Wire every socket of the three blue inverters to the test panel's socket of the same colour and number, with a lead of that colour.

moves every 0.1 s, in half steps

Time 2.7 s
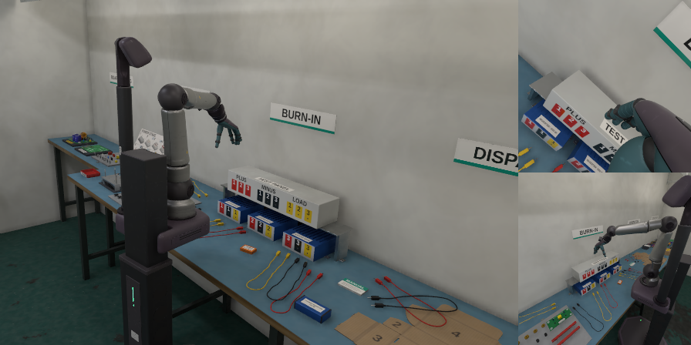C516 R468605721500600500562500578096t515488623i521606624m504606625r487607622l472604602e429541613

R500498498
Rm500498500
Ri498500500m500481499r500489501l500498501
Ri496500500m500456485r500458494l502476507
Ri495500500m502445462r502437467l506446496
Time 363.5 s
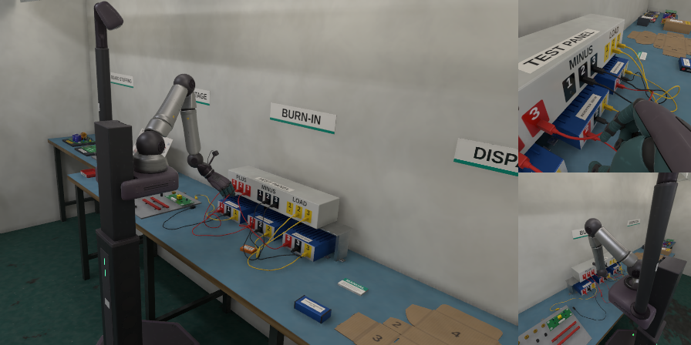C516 R472668725533585541578500437016t515525624i515568626m507543574r490540566l478540559e416540727

R386506589497488504500e412498518
R386506589497488504500
R386506589497488504500
R386506589495488503500
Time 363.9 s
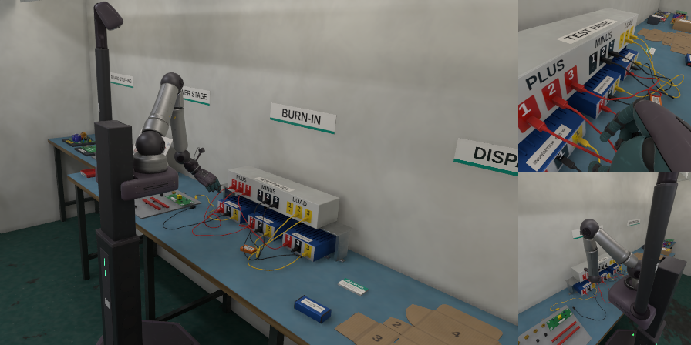C516 R453669741529586541582500443016t515525624i515568626m507543574r490540566l478540559e402540729

R386506589495488503500
R386506589495490503500
R386508589497490504500
R387512587497490504500
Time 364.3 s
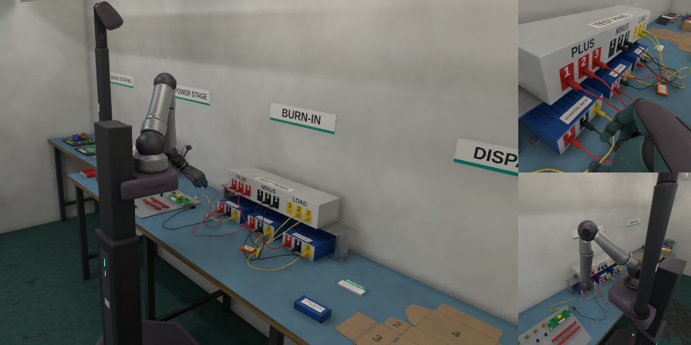C516 R434671756525588541585500448016t515525624i515568626m507543574r490540566l478540559e395541731

R395532586498488502500
R408554582498490502500
R434586568498492502500e464588557
R459606552
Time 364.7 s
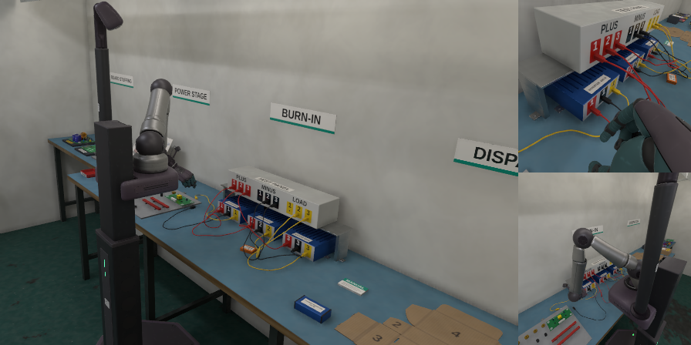C516 R418678770522589541588500453016t515525624i515568626m507543574r490540566l478540559e389550737

R484612534
R499604520
R504586513
R505566507
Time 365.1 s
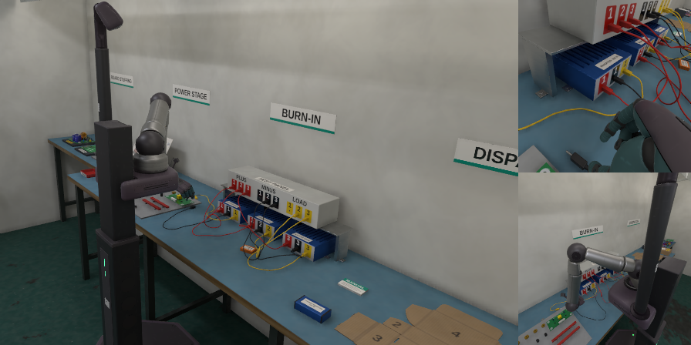C516 R416696775522589540588500453016t515525624i515568626m507543574r490540566l478540559e387567746

R503540505
R502518500
hold
hold
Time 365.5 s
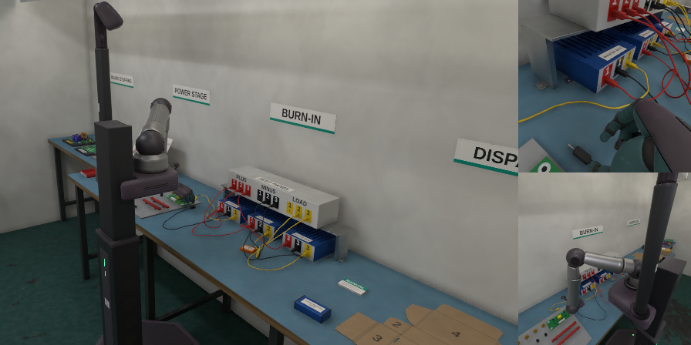C516 R417702776521589541589500453016t515525624i515568626m507543574r490540566l478540559e387572747

hold
R504506503504490499500t500502500i500497499
R507512507509480495500t500509498i501490497m500500498r500500499l501500499
R512522512513470494500t500502499i500496499m499500500r500500501l501500500
R514528516517466493500t500509498i501491498m500500498r500500498l501500499e447542503
